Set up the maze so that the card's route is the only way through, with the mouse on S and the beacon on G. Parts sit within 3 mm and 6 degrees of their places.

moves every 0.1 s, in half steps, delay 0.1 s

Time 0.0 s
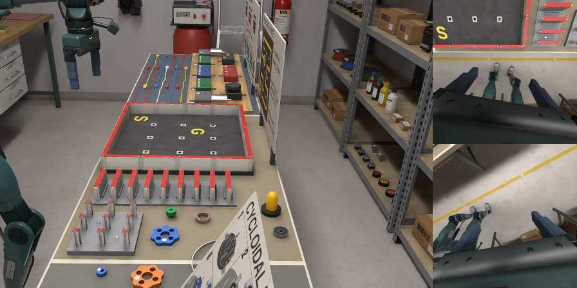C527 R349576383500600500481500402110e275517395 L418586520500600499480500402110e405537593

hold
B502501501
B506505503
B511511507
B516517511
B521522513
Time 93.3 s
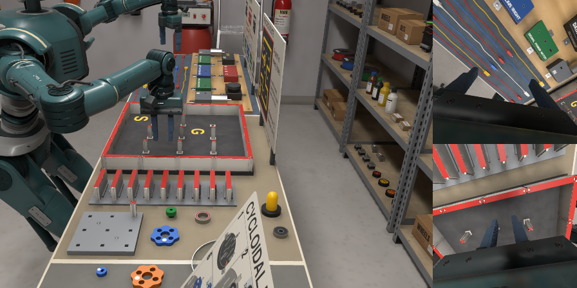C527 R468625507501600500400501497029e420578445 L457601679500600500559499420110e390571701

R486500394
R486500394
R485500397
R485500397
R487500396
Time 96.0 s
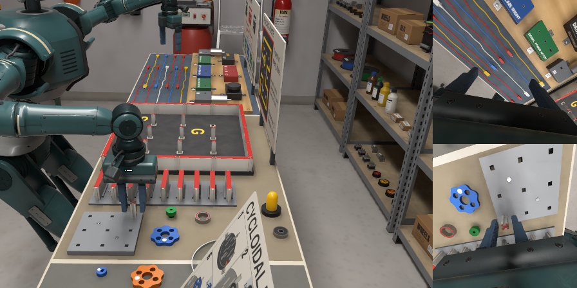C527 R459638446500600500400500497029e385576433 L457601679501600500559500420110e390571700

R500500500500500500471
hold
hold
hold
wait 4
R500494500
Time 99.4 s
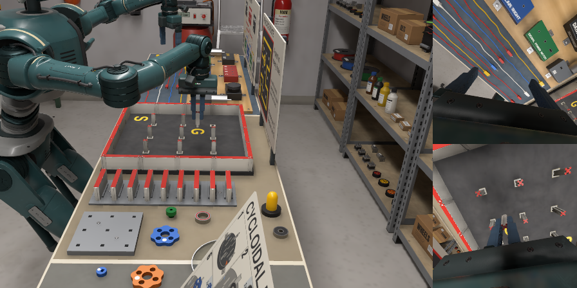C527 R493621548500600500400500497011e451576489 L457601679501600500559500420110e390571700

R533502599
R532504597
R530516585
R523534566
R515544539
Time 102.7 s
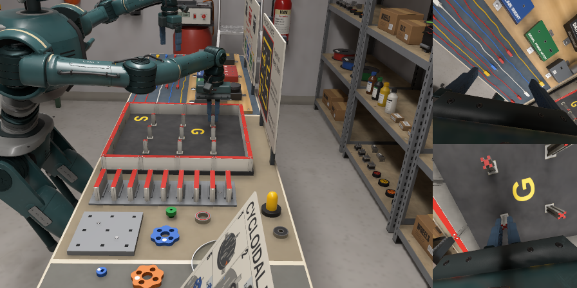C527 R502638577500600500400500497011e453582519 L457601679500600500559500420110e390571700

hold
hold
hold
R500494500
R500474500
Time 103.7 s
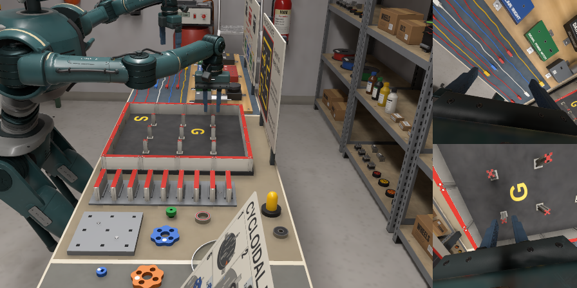C527 R500626572501600500400501497029e454576509 L457601679501600500559499420110e390571700

R455496402
R452500399
R452502400
R450502401
R447502403
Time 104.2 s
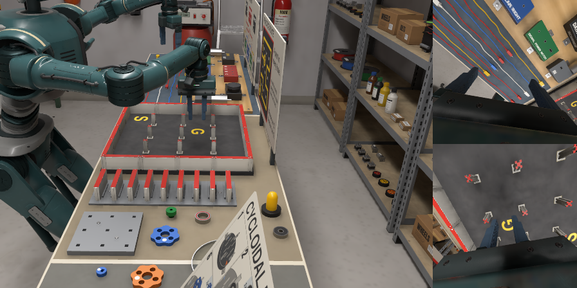C527 R487625546501600500400501497029e447578478 L457601679500600500559499420110e390571701

R444502401
R444500406
R442500408
R438502408
R436502409
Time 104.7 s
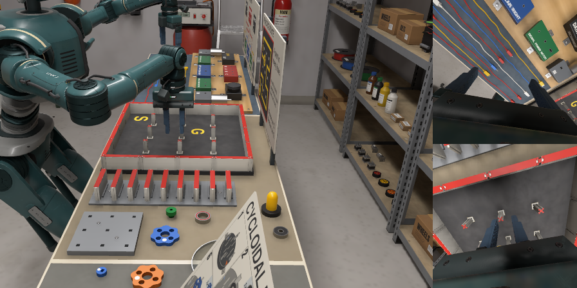C527 R472625519501600500400501497029e430579453 L457601679500600500559499420110e390571700

R435502411
R432502414
R429500413
R427500414
R427500418
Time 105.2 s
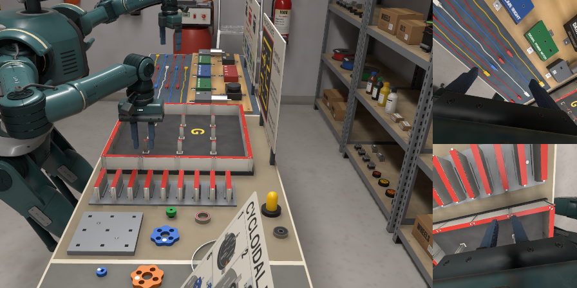C527 R453625495501600500400501497029e401577436 L457601679500600500559499420110e390571700

R428502422
R433504429
R443508440
R461514457
R478518476
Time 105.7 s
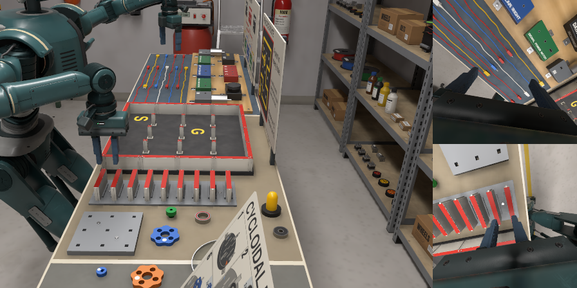C527 R435627476501600500400501497029e372573433 L457601679501600500559499420110e390571700

R489516489
R497510497
hold
hold
hold
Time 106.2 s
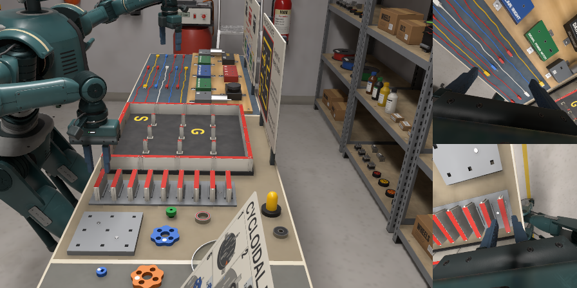C527 R433629474500600500400500497029e370572433 L457601679501600500559500420110e390571700

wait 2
R500512500
R501526497
R499536498
R500538500
R500530500
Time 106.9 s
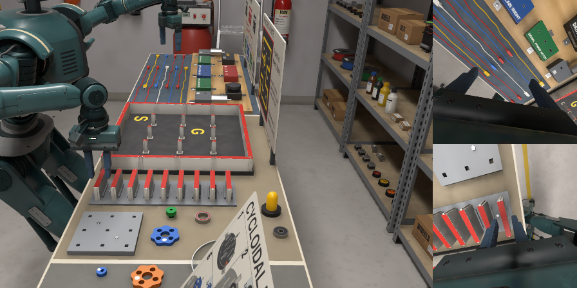C527 R434635474500600500400500497029e371572433 L457601679501600500559500420110e390571700

R500522500
hold
hold
R500500500
R500500500500500500471
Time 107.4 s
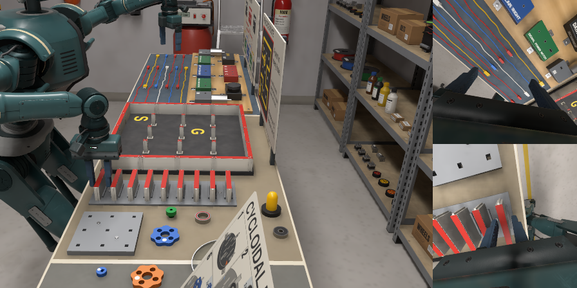C527 R434639474500600500400500497029e371572433 L457601679501600500559500420110e390571700

hold
hold
hold
hold
hold
R500492500
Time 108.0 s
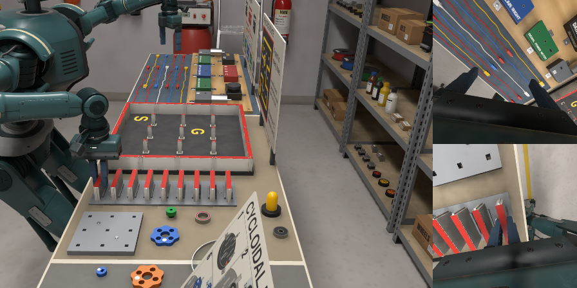C527 R433639474500600500400500497011e371572433 L457601679500600500559500420110e390571700

R500480500
R500462500
R500438500500498500500
R507432508500490500500
R520444525500480500500
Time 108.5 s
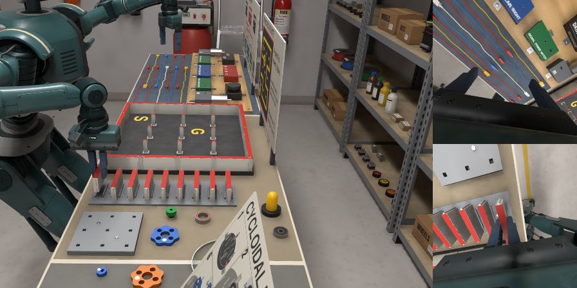C527 R434629474501600500400501495011e371572433 L457601679501600500559500420110e390571700

R537464542498472501500
R551480556498468501500
R556492564498466501500
R557498568497466499500e608508522 Le499500498
R554500572497466499500
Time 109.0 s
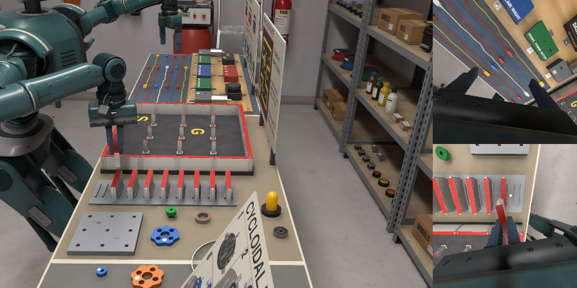C527 R446622488500600498405500468011e397576435 L457601679501600500559500420110e390571700

R553500572499466498500
R547502574499466498500
R542500578499464498500
R534500581499466498500
R529500583499466498500
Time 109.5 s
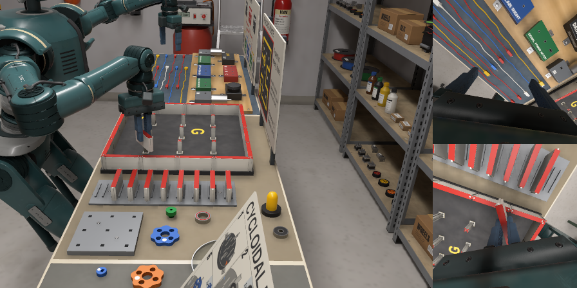C527 R459622509502600497421500438011e422578447 L457601679501600500559500420110e390571700

R519500587499466498500
R509500588499466498500e563496560
R499500588499466498500e557492562
R490500587499466498500 Le500500500
R479500587499464498500
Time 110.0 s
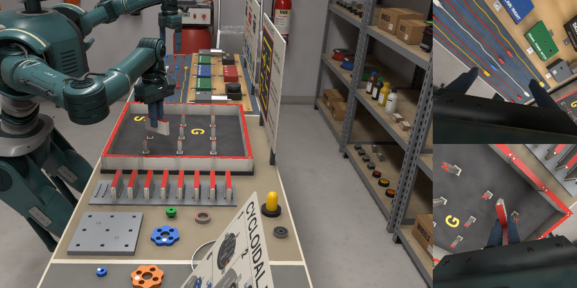C527 R462622533504600497445499416011e440577465 L457601679501600500559500419110e390572700

R471498583501464497500
R464502582501466497500
R463500578499466498500
R457500578499464498500
R454500577501466497500
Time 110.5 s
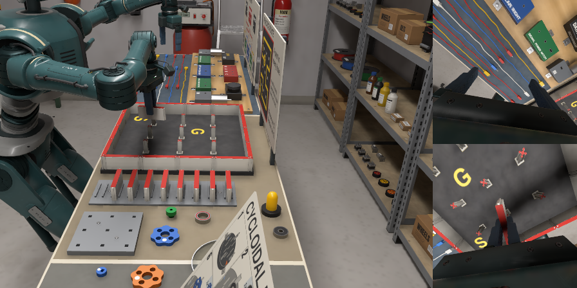C527 R453622555507600498476500403011e450576484 L457601679500600500559500420110e390571700

R453502573501468497500
R453504569500468500500
R460508558500474500500
R472512540
R485512523
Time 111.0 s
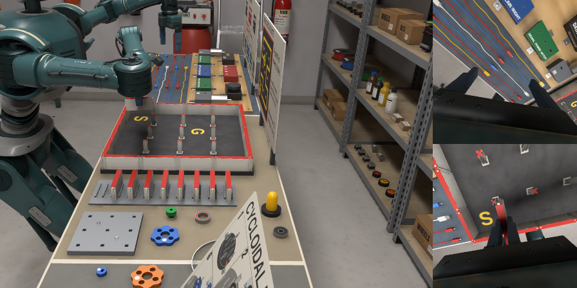C527 R441623574509600500503500400011e454577501 L457601679500600500559500420110e390571700

R493510509
hold
R500502500
hold
hold
hold
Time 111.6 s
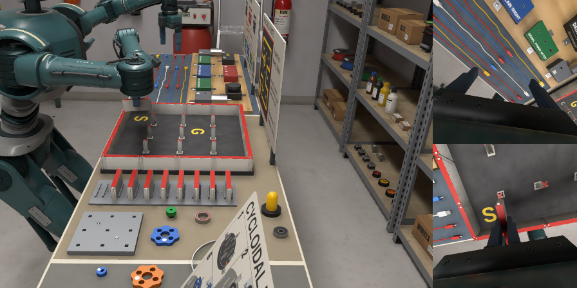C527 R439625576509600500503500400011e454577503 L457601679501600500559500420110e390571700

hold
R500502500
R500508500500498500500
R500512500
R502512499
R500510500
R496506500
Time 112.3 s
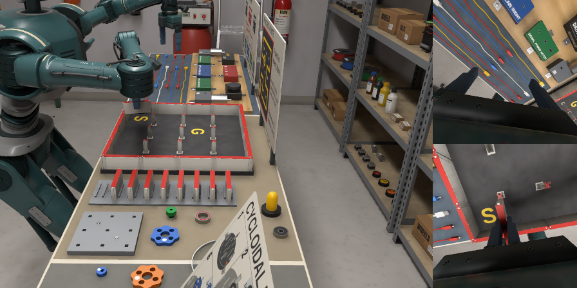C527 R440627576509600500504500400011e454579503 L457601679501600500559500420110e390571701

R496504500500500504500
R498506501499500509500
R498510501500500511500
R500510500500500511500
R500510500501500508500
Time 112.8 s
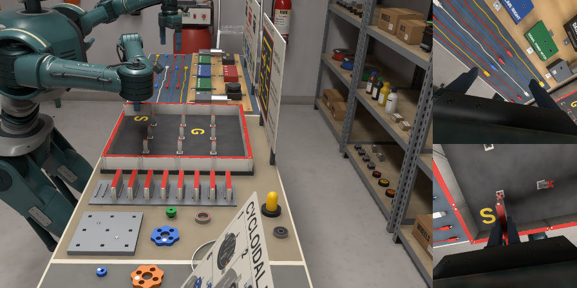C527 R440629576502600500504500400011e454581502 L457601679500600500559500420110e390571700

R500510500
R500510500
R500510500
R500510500
R500512500
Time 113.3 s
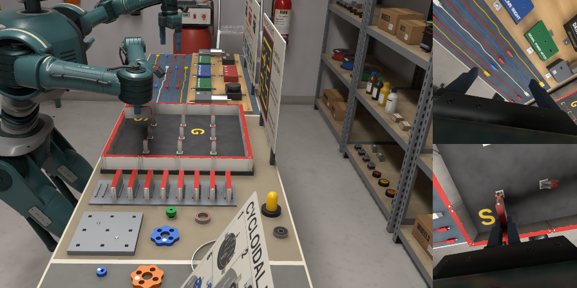C527 R440632576501600500504500400011e453583501 L457601679500600500559500420110e390571701

R500512500
R500510500
R500510500
R500510500
R500510500
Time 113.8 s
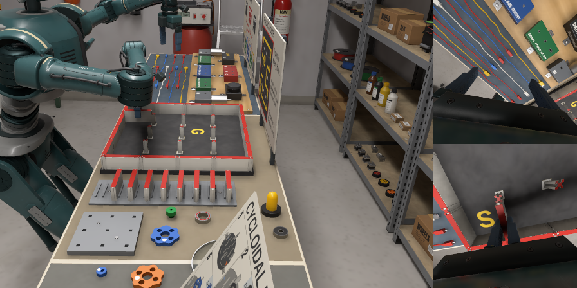C527 R440635576501600500504500400011e453584501 L457601679501600500559500420110e390571700

R500510500
R500510500
R500510500
R500508500
R500504500
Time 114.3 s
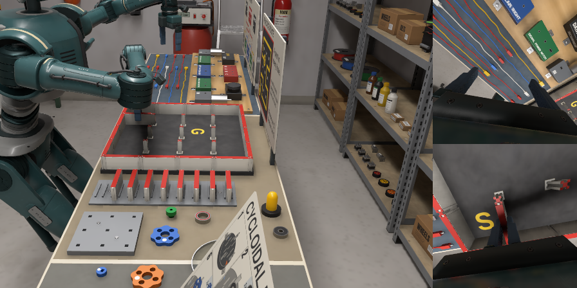C527 R440638576501600500504500400011e453586501 L457601679501600500559500420110e390571700

hold
R500502500500500500500
hold
R500502500500500500518
hold
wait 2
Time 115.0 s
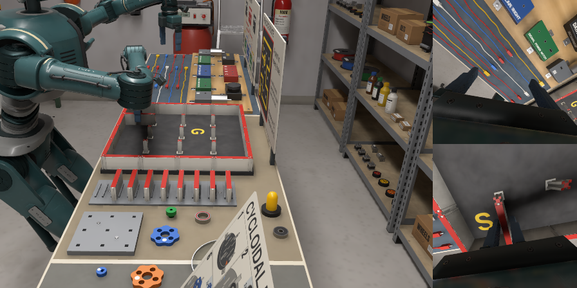C527 R440638576500600500504500400029e453586501 L457601679500600500559500420110e390571701

R500500500
hold
R500490500
R500470500
R500454496500502500500
R501448487500506500500
